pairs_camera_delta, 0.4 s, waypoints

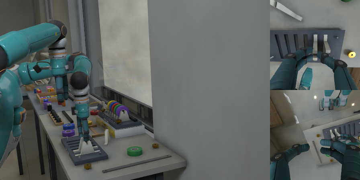R -246 38 1089, 6 98 18, -15 -17 97, 25, tips 0 -22 130, 12 20 130, -12 20 130. L -202 191 1296, 6 97 23, 33 20 -92, 6, tips 0 12 145, 12 -12 146, -12 -10 146. Base. Camera 487, -6 -98 -18

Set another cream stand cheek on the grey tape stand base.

R: position x=+0 y=+0 z=+0 thumb thumb_x=+0 thumb_y=+0 thumb_z=+0 index index_x=+0 index_y=-1 index_z=+0 middle middle_x=+0 middle_y=-1 middle_z=+0 | L: position x=-1 y=+2 z=+0 rotation rx=-0.1 ry=+0.0 rz=+0.0 grip=-6 thumb thumb_x=+0 thumb_y=-19 thumb_z=-10 index index_x=+0 index_y=+18 index_z=-8 middle middle_x=+0 middle_y=+15 middle_z=-7 | base forward=+0 left=+0 turn_left=+0.0
